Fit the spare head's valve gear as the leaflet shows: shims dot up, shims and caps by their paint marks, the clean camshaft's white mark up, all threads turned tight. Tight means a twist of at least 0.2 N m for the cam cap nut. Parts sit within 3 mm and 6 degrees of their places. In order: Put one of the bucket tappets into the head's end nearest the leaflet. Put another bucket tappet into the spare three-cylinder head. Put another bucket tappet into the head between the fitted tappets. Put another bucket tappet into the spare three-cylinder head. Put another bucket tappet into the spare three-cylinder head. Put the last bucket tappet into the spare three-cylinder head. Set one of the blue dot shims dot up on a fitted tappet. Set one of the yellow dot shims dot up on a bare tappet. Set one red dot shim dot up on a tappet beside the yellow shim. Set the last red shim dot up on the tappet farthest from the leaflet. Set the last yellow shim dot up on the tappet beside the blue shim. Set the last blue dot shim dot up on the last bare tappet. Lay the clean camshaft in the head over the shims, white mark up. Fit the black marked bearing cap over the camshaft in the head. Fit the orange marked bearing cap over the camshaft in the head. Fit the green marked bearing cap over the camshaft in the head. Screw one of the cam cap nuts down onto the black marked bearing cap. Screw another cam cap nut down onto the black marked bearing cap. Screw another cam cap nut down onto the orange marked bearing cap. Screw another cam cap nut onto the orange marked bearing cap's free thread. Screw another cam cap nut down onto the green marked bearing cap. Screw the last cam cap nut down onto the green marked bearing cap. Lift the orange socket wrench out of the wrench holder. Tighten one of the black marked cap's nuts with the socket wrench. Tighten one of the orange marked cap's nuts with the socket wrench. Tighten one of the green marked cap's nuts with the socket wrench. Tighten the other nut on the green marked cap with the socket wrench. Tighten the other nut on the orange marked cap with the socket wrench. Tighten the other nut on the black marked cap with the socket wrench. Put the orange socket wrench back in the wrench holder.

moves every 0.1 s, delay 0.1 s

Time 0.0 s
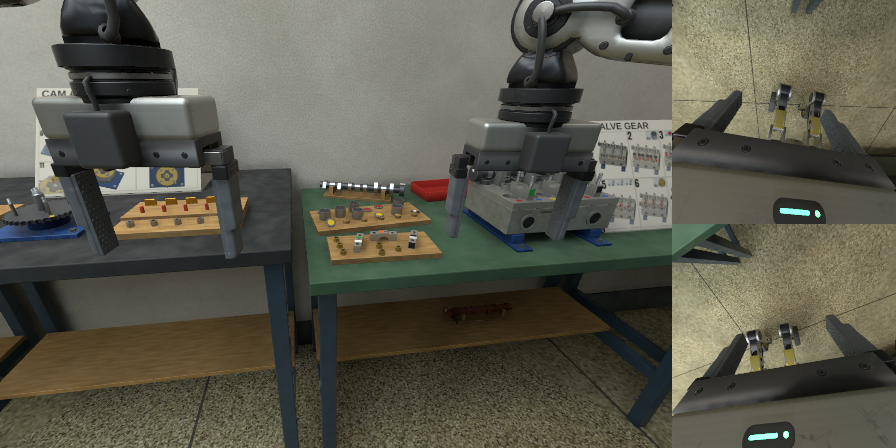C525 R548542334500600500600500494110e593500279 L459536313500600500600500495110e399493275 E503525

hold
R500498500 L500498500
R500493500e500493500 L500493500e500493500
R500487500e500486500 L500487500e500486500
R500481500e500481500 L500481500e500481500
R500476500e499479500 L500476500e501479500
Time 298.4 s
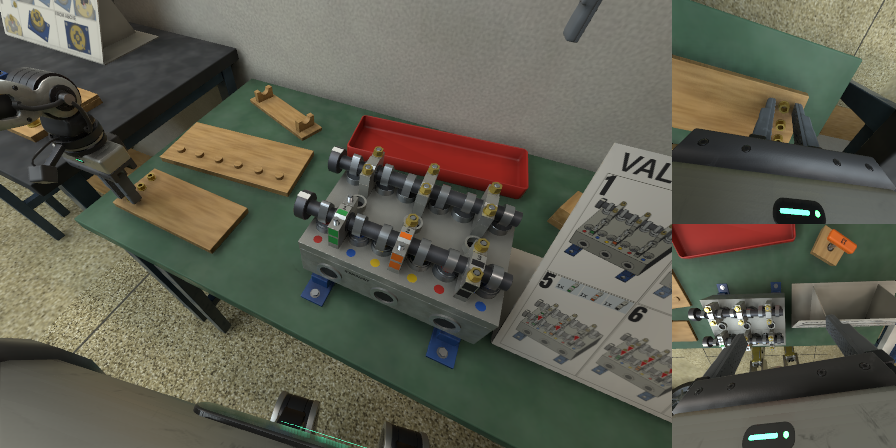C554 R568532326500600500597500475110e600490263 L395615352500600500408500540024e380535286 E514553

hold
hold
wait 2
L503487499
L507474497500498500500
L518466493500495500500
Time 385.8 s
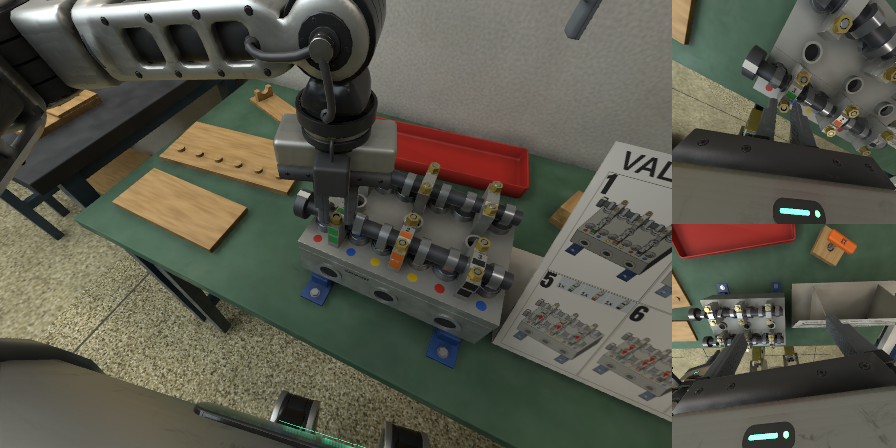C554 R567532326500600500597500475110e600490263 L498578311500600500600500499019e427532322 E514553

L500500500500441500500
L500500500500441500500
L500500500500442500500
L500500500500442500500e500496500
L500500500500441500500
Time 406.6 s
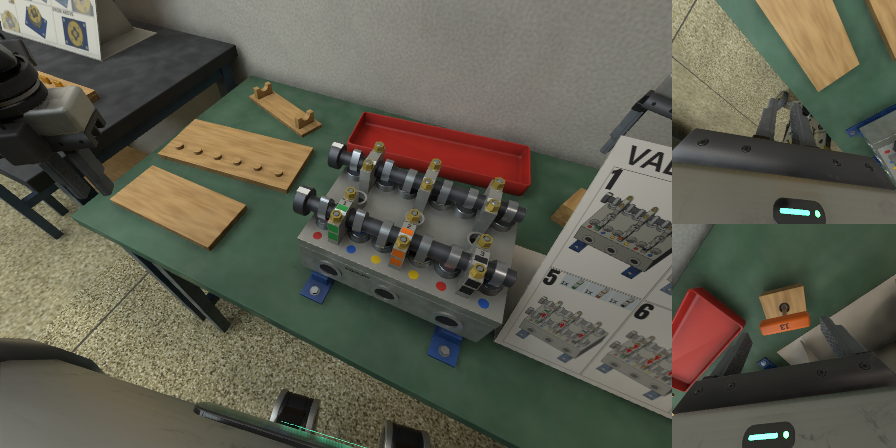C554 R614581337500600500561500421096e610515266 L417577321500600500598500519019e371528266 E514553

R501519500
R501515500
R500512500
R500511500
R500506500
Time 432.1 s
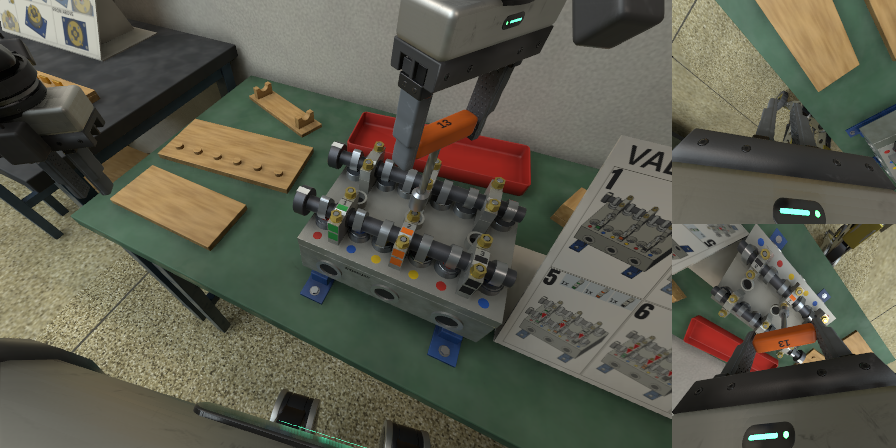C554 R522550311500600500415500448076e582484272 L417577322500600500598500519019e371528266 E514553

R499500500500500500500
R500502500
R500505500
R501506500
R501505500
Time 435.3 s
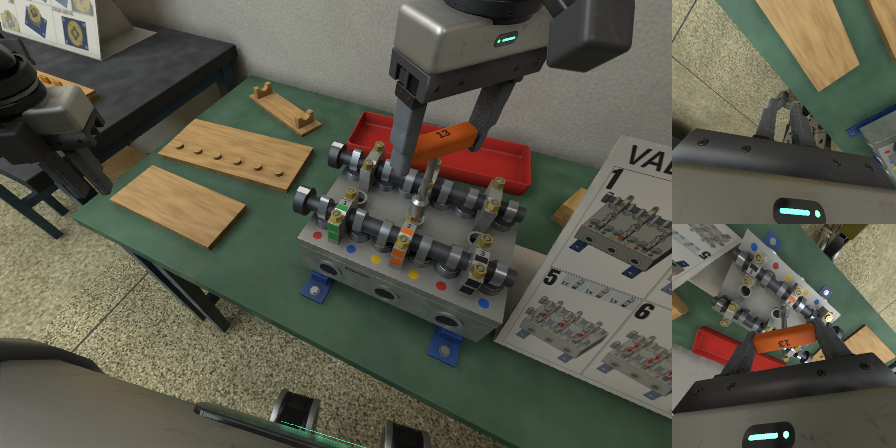C554 R523552311500600500411500455076e583484273 L417577321500600500598500519019e371528266 E514553

hold
R500499500500499500500
hold
hold
R499501500
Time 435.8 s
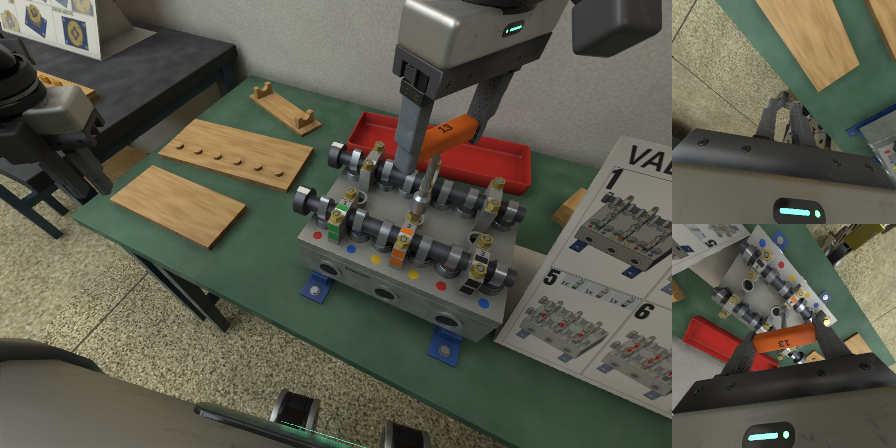C554 R523551311500600500415500447076e583485273 L417577322500600500598500519019e371528266 E514553

R499503500
R499504500
R499504501
R499505501
R500505500
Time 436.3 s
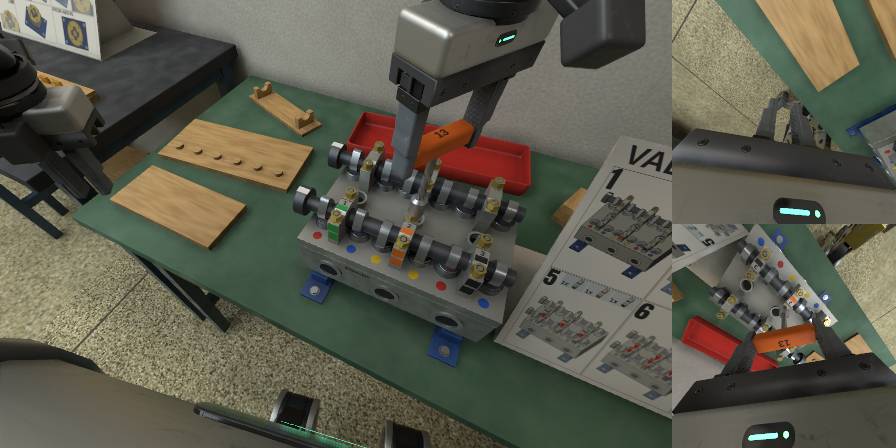C554 R522553311500600500415500448076e583485273 L417577322500600500598500519019e371528266 E514553

R500505500
R500500500
hold
hold
hold
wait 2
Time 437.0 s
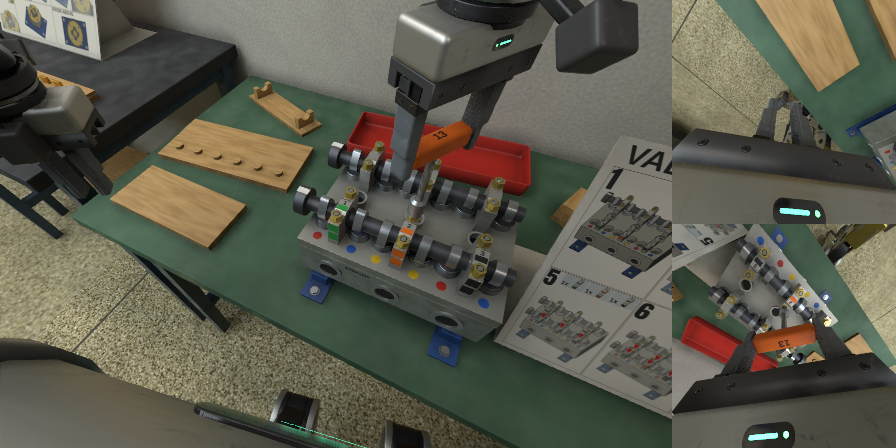C554 R522553311500600500415500448076e583486274 L417577321500600500598500519019e371528266 E514553

hold
R500500500500502500500
R500501500500506500500
R500502500500508500500
R500502500500509500500
R500502500500510501500
R500503500500510501500
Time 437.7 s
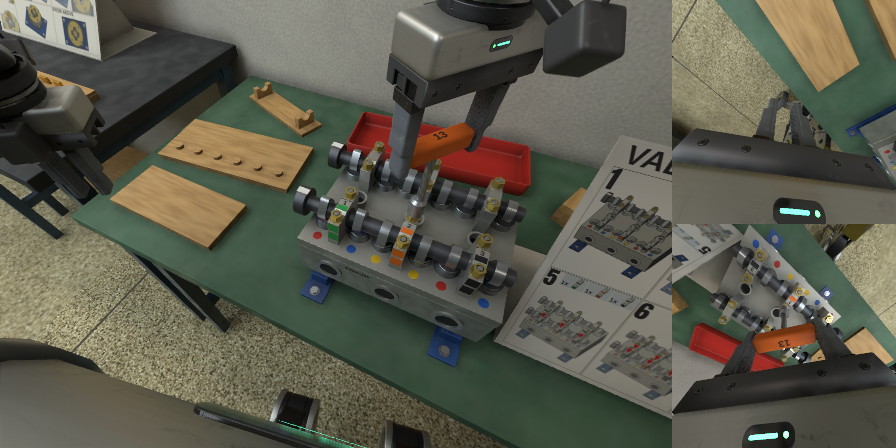C554 R522553311500600500410500457076e582485273 L417577322500600500598500519019e371528266 E514553

R499503500500509500500
R499503500500509500500
R499503500500507500500
hold
hold
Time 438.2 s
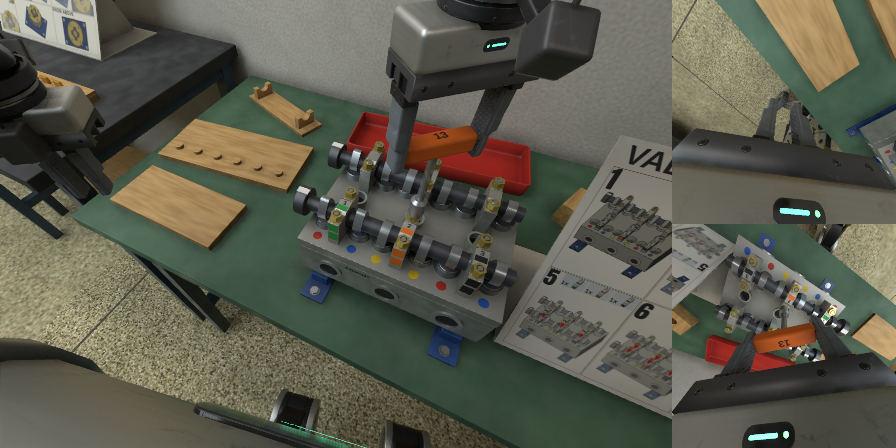C554 R522553311501600500404501472076e581484273 L417577322500600500598500519019e371528266 E514553

R499503500500501501500
R499502500500504501500
R499502500500508501500
R499502500500509501500
R500501500500509500500
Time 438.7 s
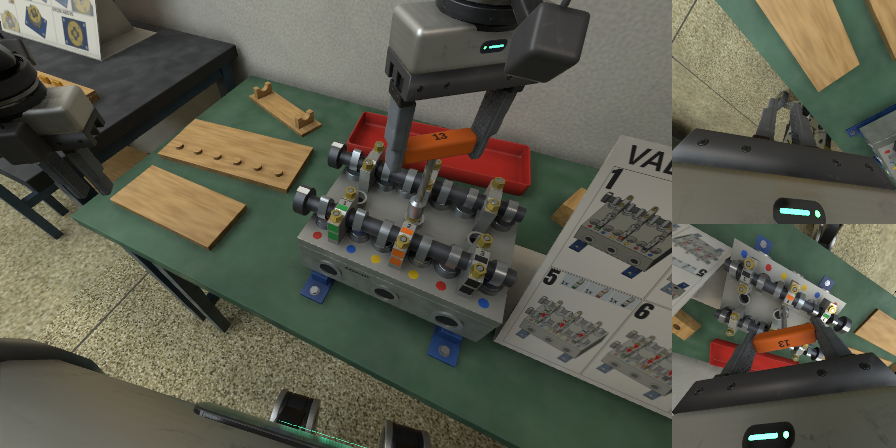C554 R522554311500600500402500479076e581483273 L417577321500600500598500519019e371528266 E514553

R500501500500509500500
R500502500500509500500
R500502500500509500500
R500502501500509500500
hold
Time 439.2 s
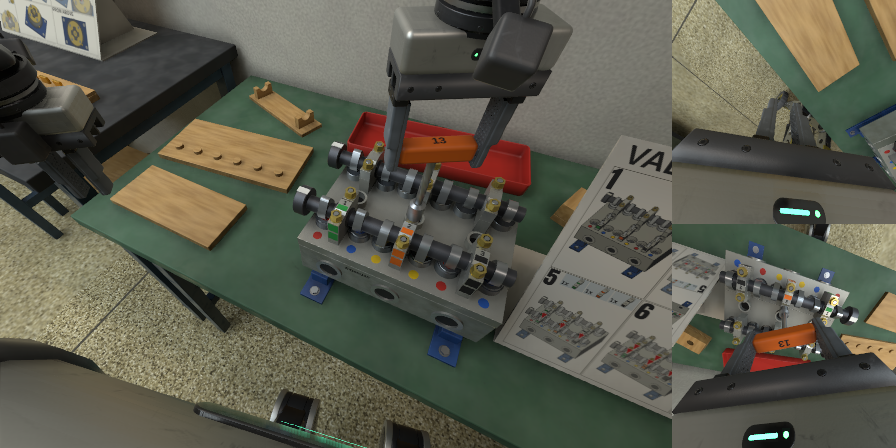C554 R522555311500600500400500495076e581482272 L417577322500600500598500519019e371528266 E514553

hold
R500500500501503500500
R500500500501518500500
R500500500501534500500
R500500501500542500500
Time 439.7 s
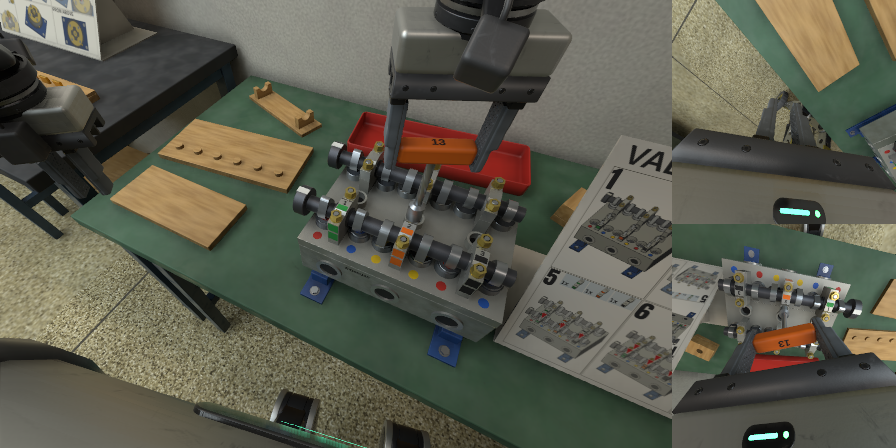C554 R522555311500600500401500511076e580481272 L417577322500600500598500519019e371528266 E514553

R500500501500544499500
R500500500500544499500e485485491
R500500500501542500500
R500500500500535500500
R500500500500527500500
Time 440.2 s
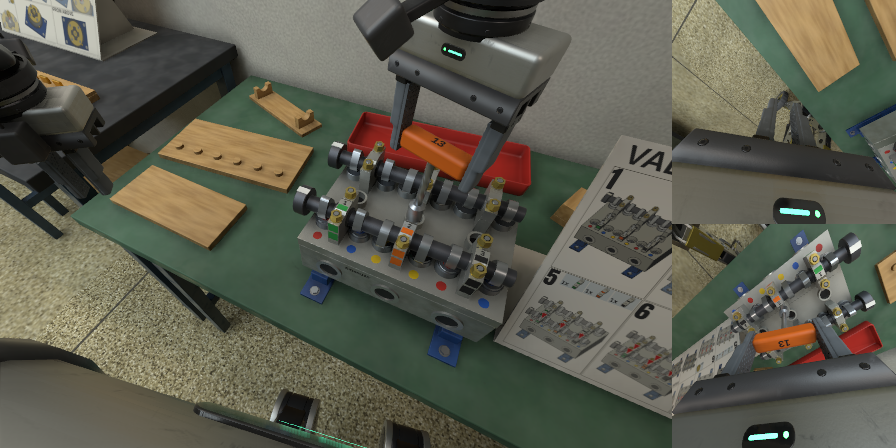C554 R522555311500600500437500577076e574475268 L417577322500600500598500519019e371528266 E514553

R500500500500518499500
R501500500500513500500
R501500500500511500500
R501500500500510500500
R501500500500510500500
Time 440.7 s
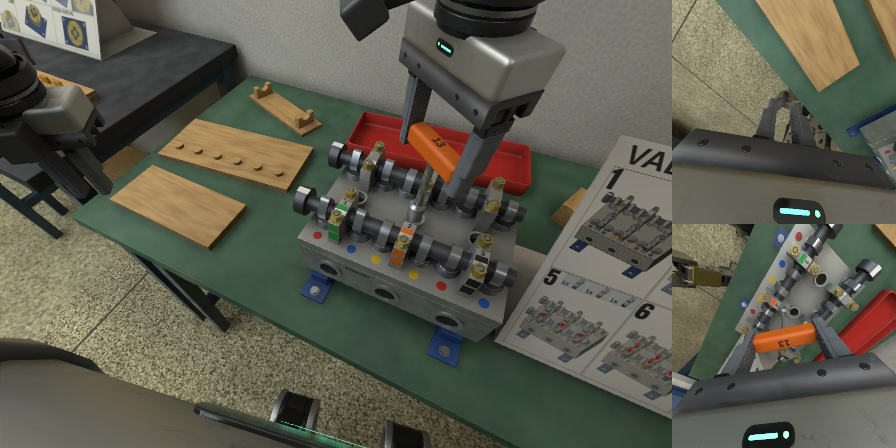C554 R522555311500600500461500592076e572473266 L417577322500600500598500519019e371528266 E514553

R501500500500510499500
R501500500500510499500
R501500500500511500500
R501500500500511500500
R501500500500510499500
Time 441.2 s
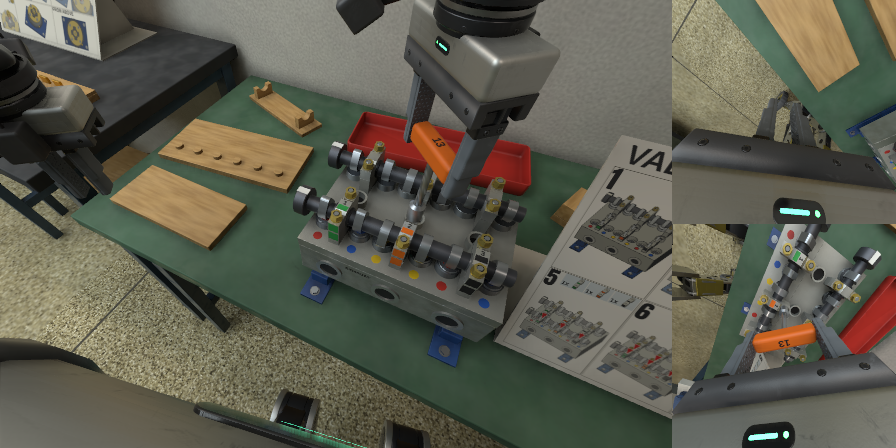C554 R522555311500600500473500596076e570472265 L417577322500600500598500519019e372527266 E514553

R501500500500510500500
R501500500500511500500
R501500500500511500500
R501500500500511500500
R501500500500511499500
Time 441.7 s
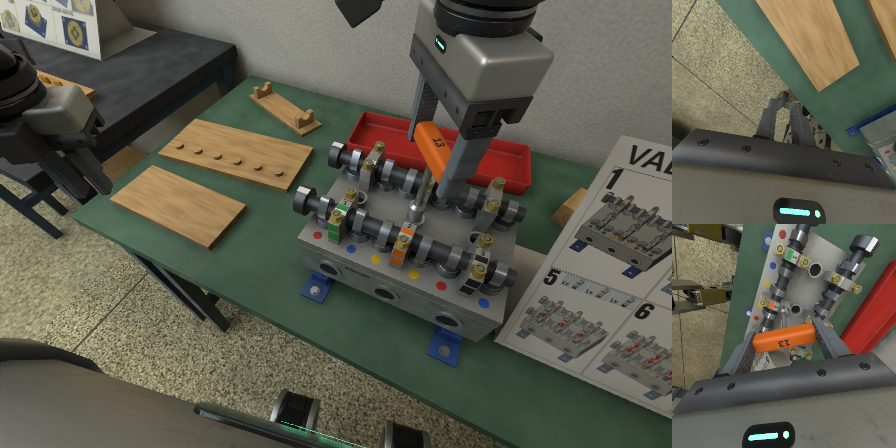C554 R522555311500600500484500599076e569471265 L417577321500600500598500519019e371527266 E514553

R501500500500511499500
R501500500500512500500
R500500500500500500500
hold
hold
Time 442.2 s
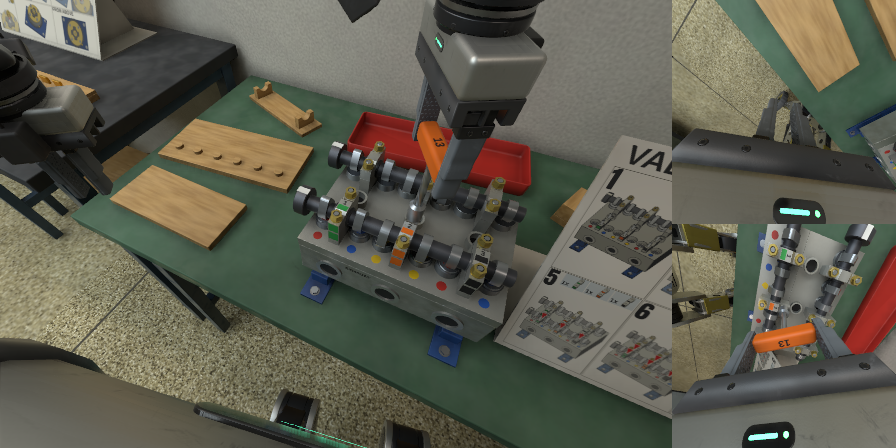C554 R522555311500600500492500600076e568470264 L417577322500600500598500519019e372527266 E514553

hold
hold
R500499500500495500500
R500498500500491500500
R500489500500493500500
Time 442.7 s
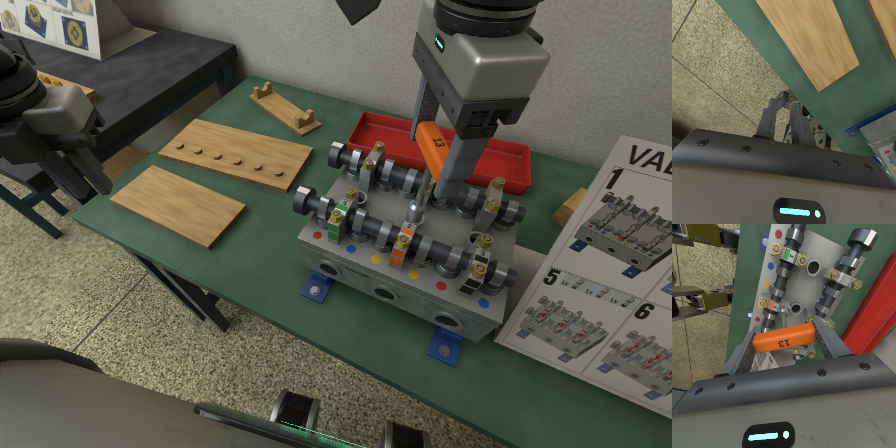C554 R522555311500600500487500599076e569471264 L417577322500600500598500519019e371528266 E514553

R501480499500494500500
R504479498500481500500
R508484496500465500500
R513492494500455500500
R517499492500451500500
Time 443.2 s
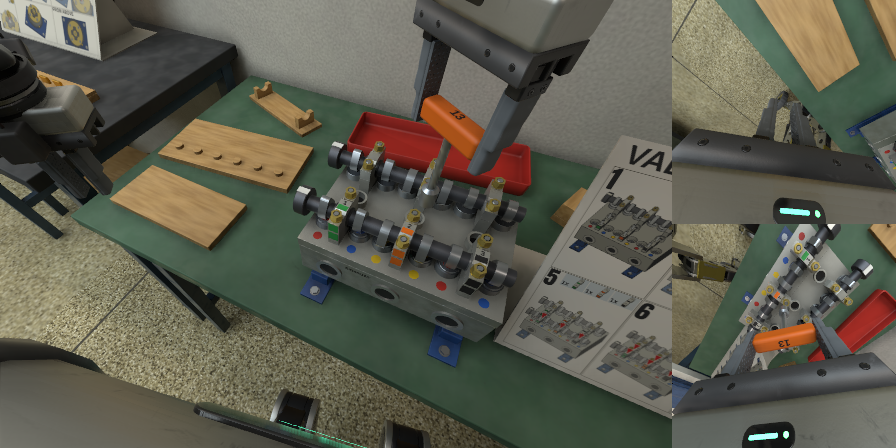C554 R525547310500600500449500586076e574471263 L417577321500600500598500519019e371527266 E514553

R518502491500450500500
R518504491500449500500e527515498
R518504491500449500500e526515497
R518504491500449500500e525517497
R518504491500451500500e524518496
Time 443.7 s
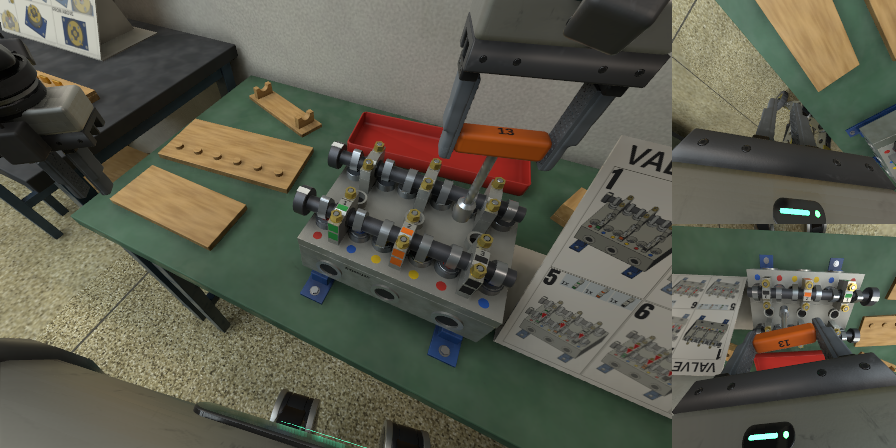C554 R535548305500600501400500510076e590479262 L417577322500600500598500519019e371528266 E514553

R517504492500455500500e521517496
R514503493500467500500
R511502495500479500500
R506501497500490499500
hold
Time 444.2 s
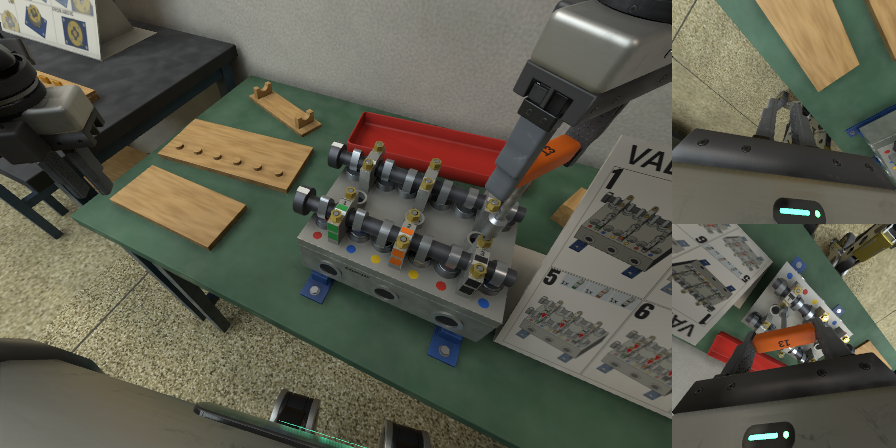C554 R542550301500600500414500450076e600487260 L417577322500600500598500519019e371527266 E514553

R500500500500499500500
R500500500
hold
hold
R499502500
R499504500500501500500
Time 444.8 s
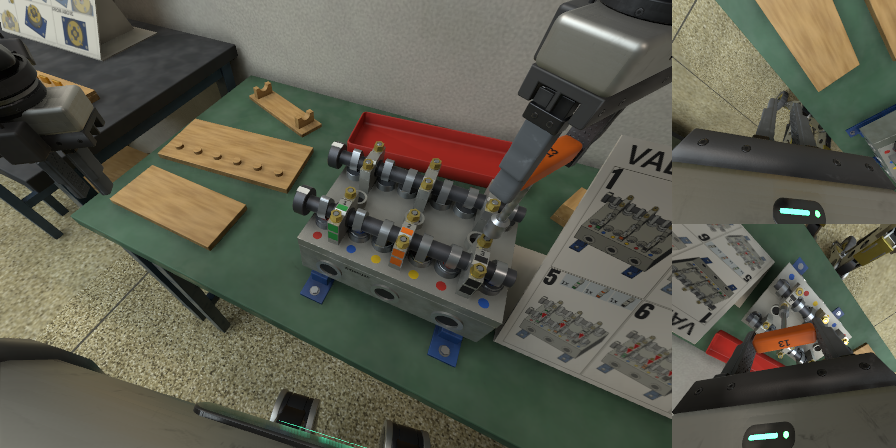C554 R542550301500600500414500448076e601488259 L417577321500600500598500519019e371528266 E514553

R500506500
R500506500
R500505499
R500505500
R500505500
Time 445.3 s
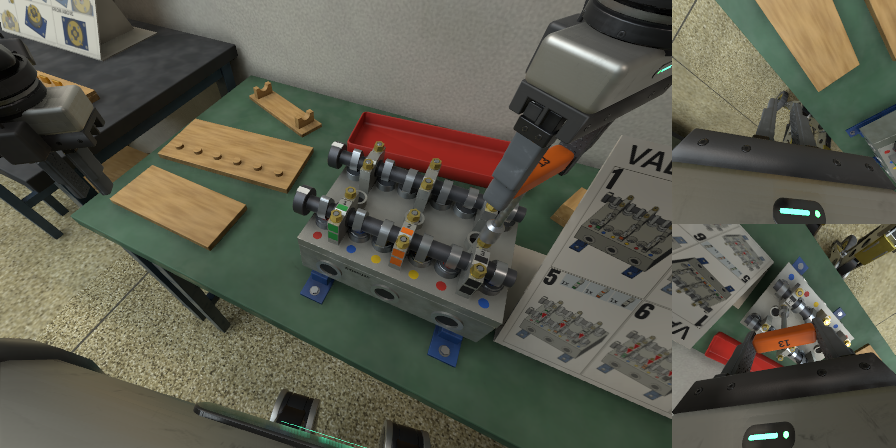C554 R542553301500600500414500449076e601488260 L417577321500600500598500519019e371528266 E514553

R500505500
hold
hold
hold
R500500500500516500500
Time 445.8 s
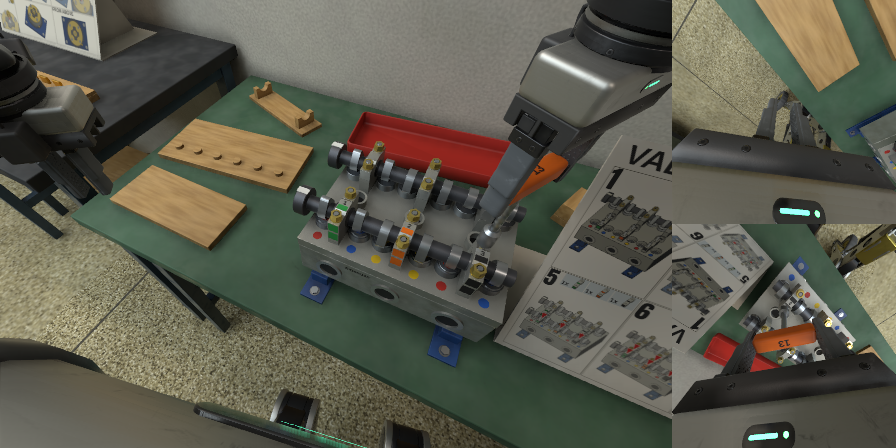C554 R542555301500600500414500449076e601489261 L417577322500600500598500519019e371528266 E514553

R500500500500532500500e494490496
R500499500500538500500
R500499500500539500500
R500499500500539500500
R499499500500538500500
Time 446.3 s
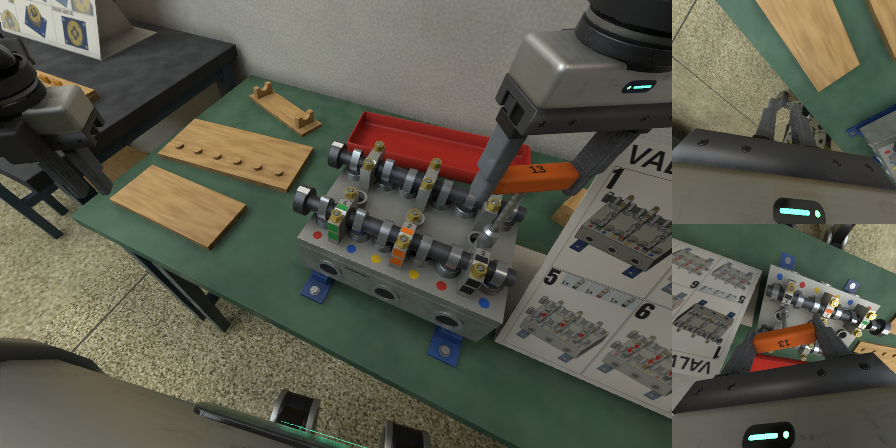C554 R542555301500600500400500499076e599485259 L417577321500600500598500519019e371528266 E514553

R499499500500538499500e491487496
R500499500500537500500
R500499500500531500500
R500499500500524500500
R500499500500522500500e493492496
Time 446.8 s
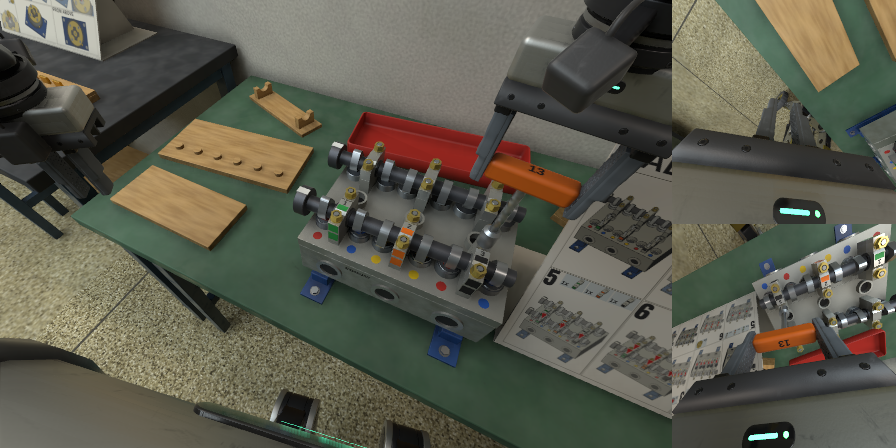C554 R542555301500600500420500560076e595480257 L417577322500600500598500519019e371528266 E514553

R500499500500521500500
R500499500500521500500
R500499500500522500500
R500499500500522500500
R500499500500521500500e501501500
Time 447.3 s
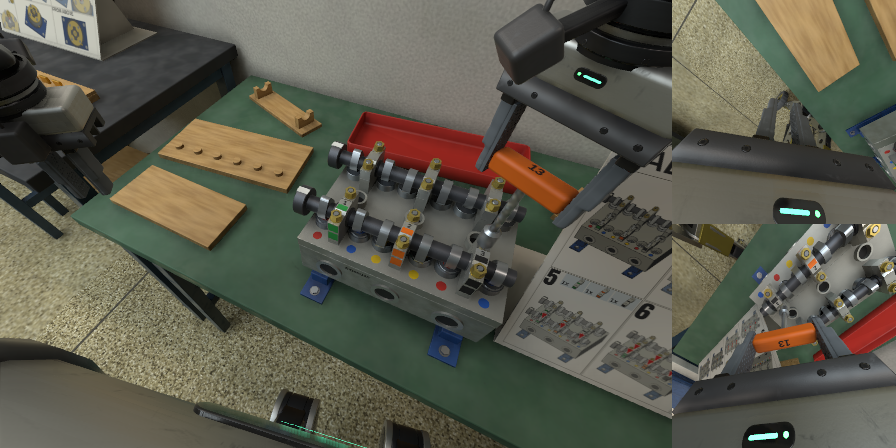C554 R542555301500600500447500585076e592477255 L417577321500600500598500519019e371527266 E514553

R500499500500515500500
hold
hold
R500499500500499500500
R500497500500496500500
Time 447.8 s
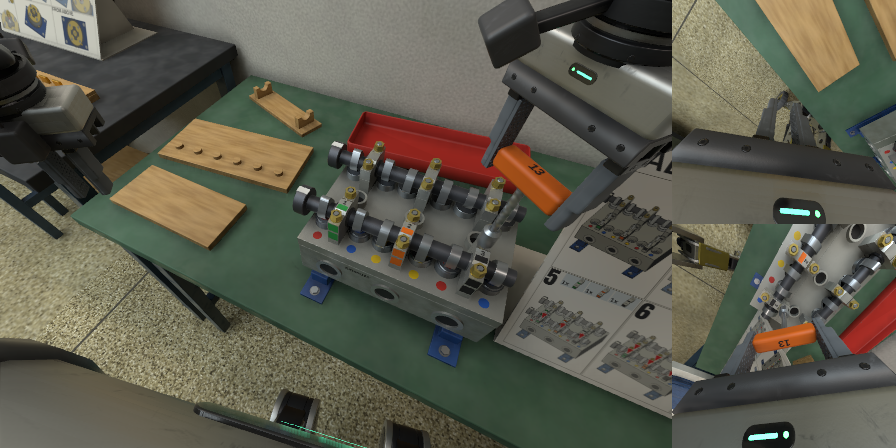C554 R542555301500600500462500593076e593477256 L417577321500600500598500519019e371527266 E514553

R501487500500494500500
R502477503500493500500
R507474511500482500500
R514478521500468500500
R522489531500458500500
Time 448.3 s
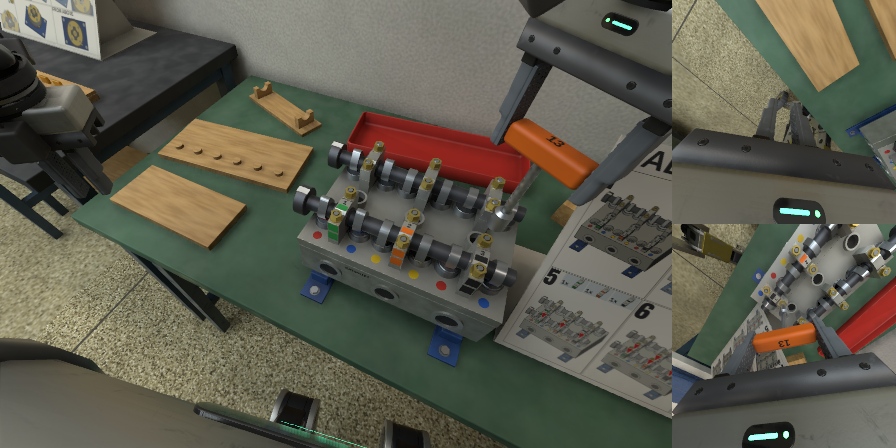C554 R543547303500600500448500585076e594477255 L417577322500600500598500519019e371528266 E514553

R526499538500453500500
R528508541500451500500
R530513541500450500500e504524520
R532515538501450500500e504523517
R535516534501449500500e505523514
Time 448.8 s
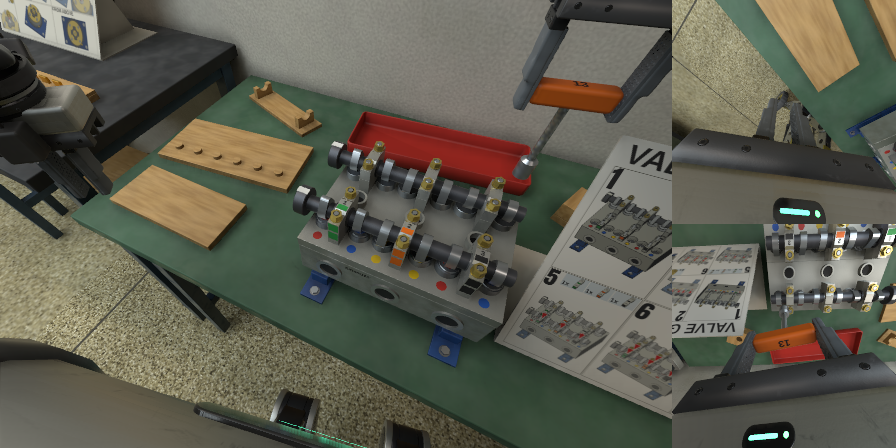C554 R557547323500600499401500517076e599490264 L417577321500600500598500519019e371527266 E514553

R539517528501449500500e507523510
R543517523501450500500e509522506
R546516516501450500500e511520502
R547516510500449500500e512519497
R548516505500449500500e512517495
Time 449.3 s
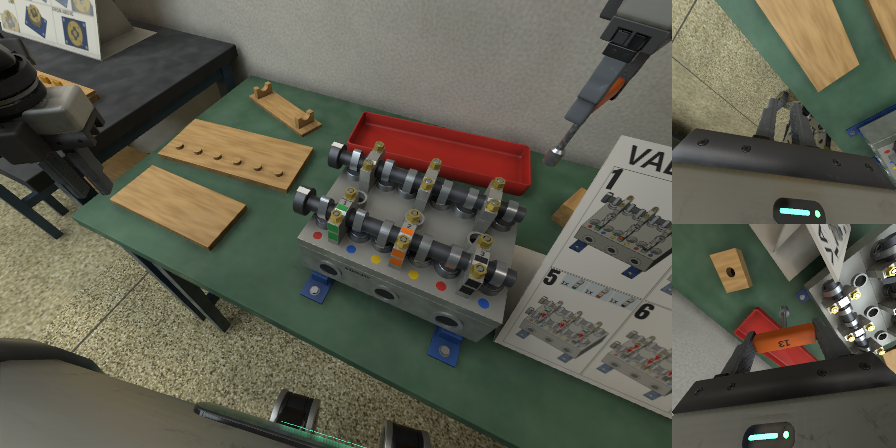C554 R579556337499600500428499431076e603502269 L417577322500600500598500519019e371527266 E514553

R549516501500450500500
R548519499501450500500
R545523498501450500500
R539529498500450499500
R531533498500453499500
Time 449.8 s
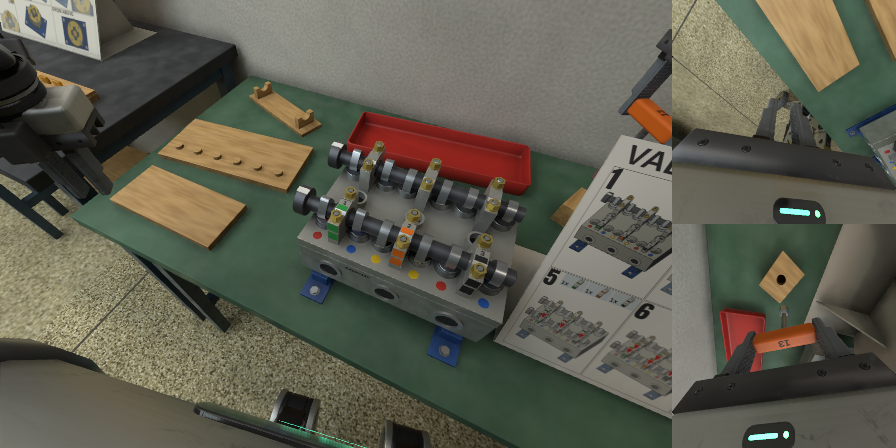C554 R605566338499600500512500401076e609512266 L417577321500600500598500519019e371528266 E514553

R519531499500466500500
R508524500500480500500
R502513500500491500500
hold
hold
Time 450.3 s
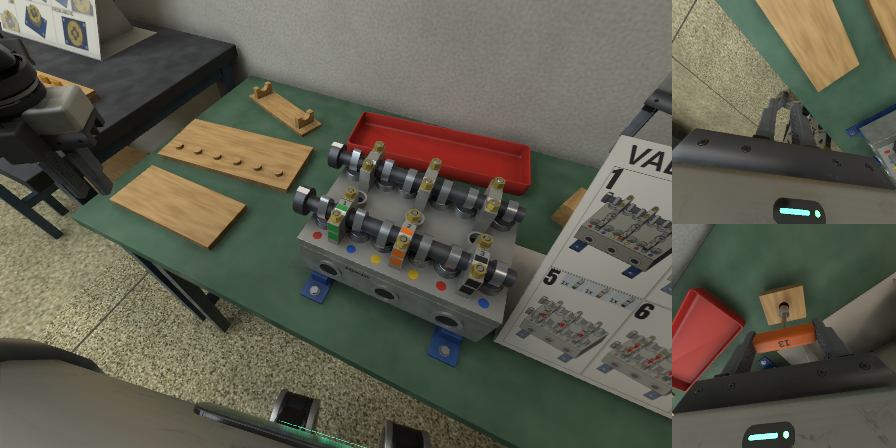C554 R614580337500600499561500421076e611520265 L417577321500600500598500519019e371527266 E514553

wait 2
R500500500
R500502500
R500504500
R500505500501500500500
R500505500
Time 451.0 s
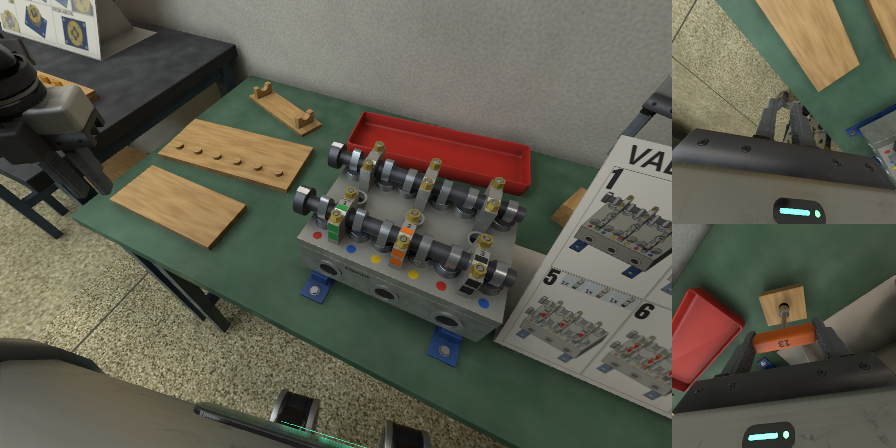C554 R614582337500600500561500421076e611520266 L417577321500600500598500519019e371527266 E514553

R501505500
R500505500
R500505500
R500505500
R500505500
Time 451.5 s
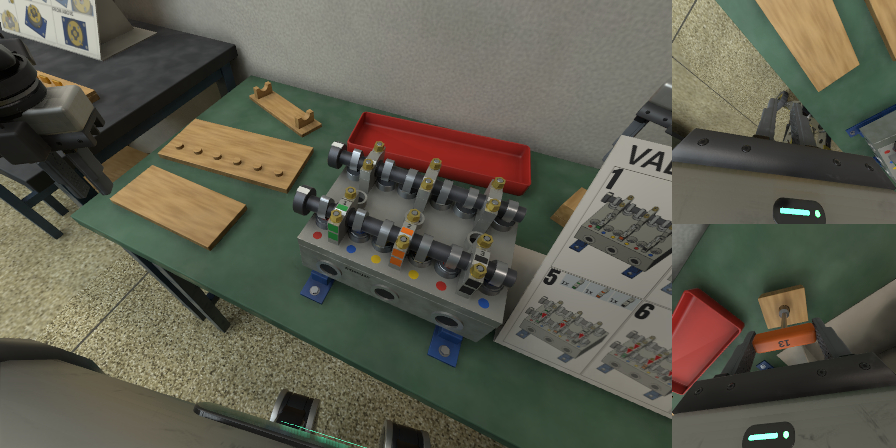C554 R614585337500600500561501421076e612521265 L417577322500600500598500519019e371528266 E514553

R499505500
R499505500
R500505500
R500505500
R500505500
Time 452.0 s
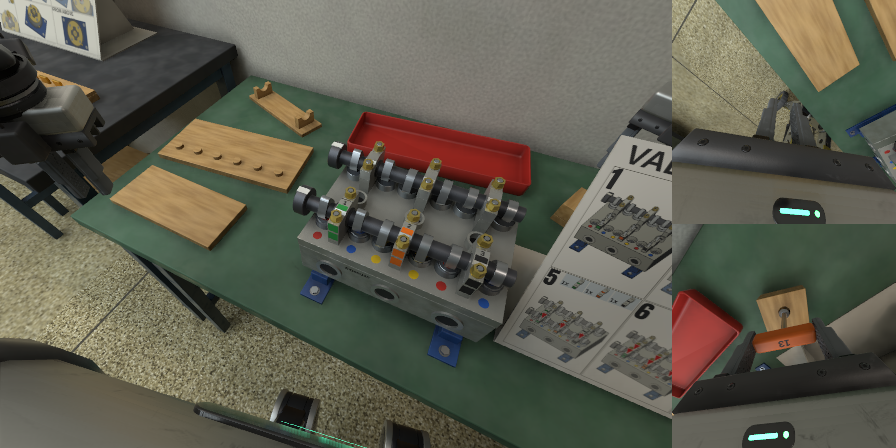C554 R614588337500600500561500421076e612523265 L417577321500600500598500519019e371527266 E514553

R500505500
R500505500
R500505500
R500505500e499499502
hold
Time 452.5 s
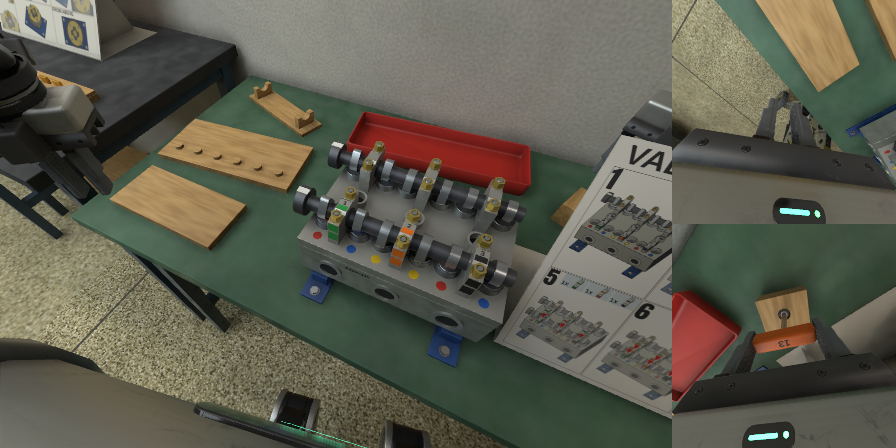C554 R614591337500600500561500421076e612524266 L417577321500600500598500519019e371528266 E514553

hold
hold
R500500500500500500520
hold
hold
hold
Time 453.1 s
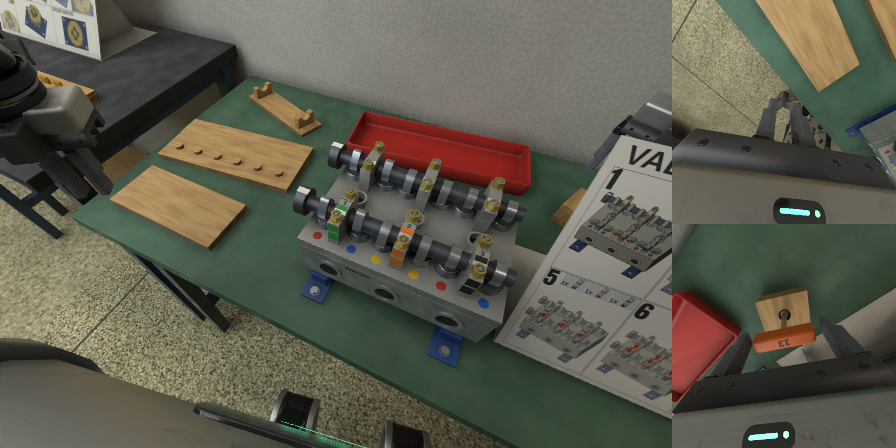C554 R614591337500600500561500421096e612523266 L417577322500600500598500519019e371527266 E514553

R500494500
R500483500
R501471500
R502461499
R506459498
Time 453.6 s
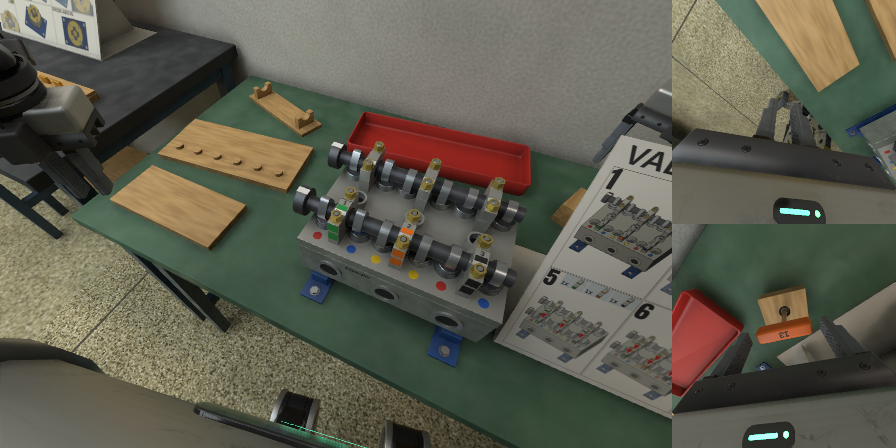C554 R614584337500600500561500421096e612521265 L417577321500600500598500519019e371527266 E514553

R513463497
R522471495
R531479492
R532485491
R526490493
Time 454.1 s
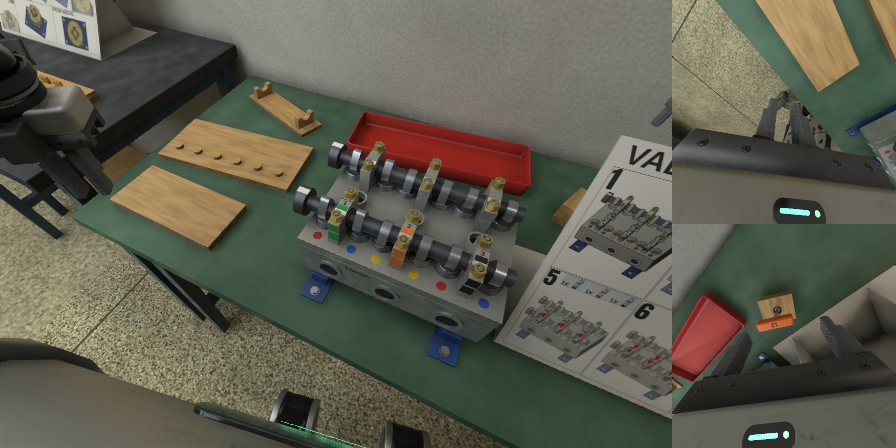C554 R624566335500600501561501421096e612515263 L417577322500600500598500519019e371528266 E514553

R516494496
R507498499
hold
hold
hold
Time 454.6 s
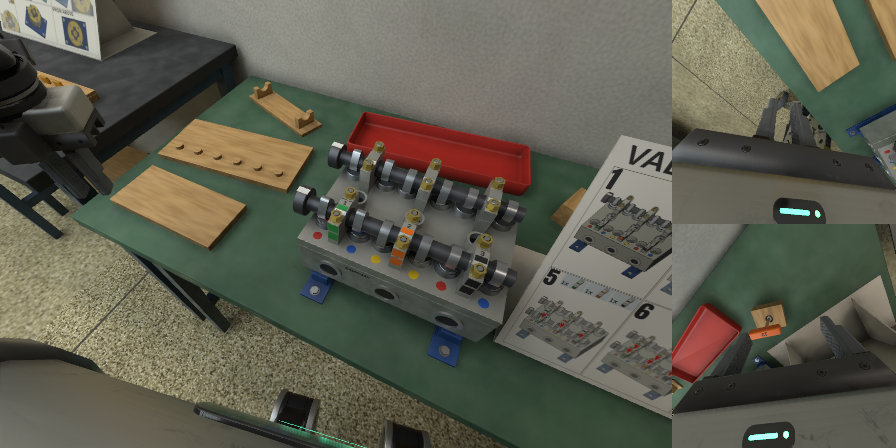C554 R631563333500600500561501421096e612514263 L417577322500600500598500519019e371528266 E514553

hold
hold
hold
hold
hold
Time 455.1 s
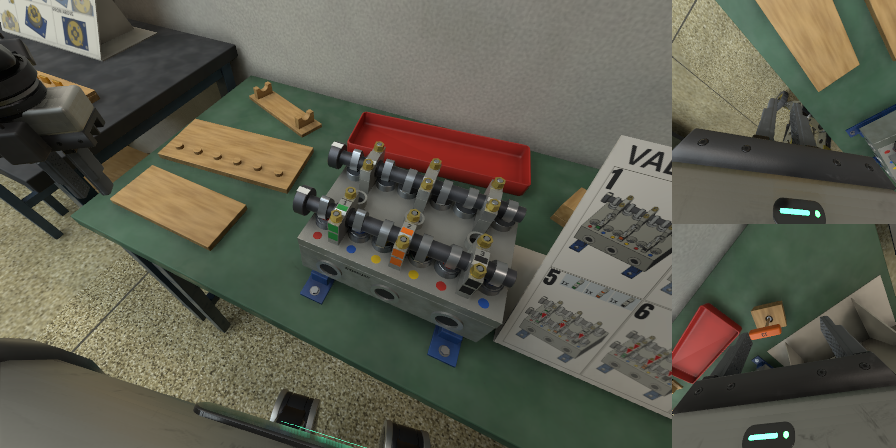C554 R631564333500600500561500421096e612514263 L417577322500600500598500519019e371528266 E514553

hold
hold
hold
hold
hold
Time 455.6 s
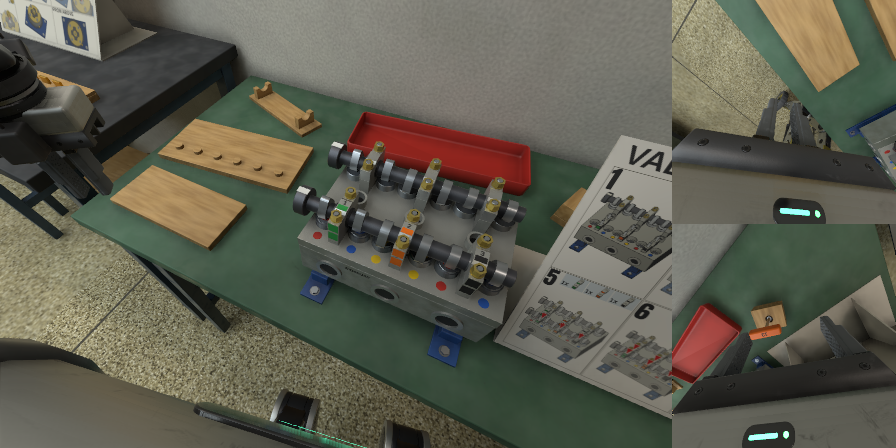C554 R631564333500600500561500421096e612514263 L417577322500600500598500519019e371528266 E514553

done
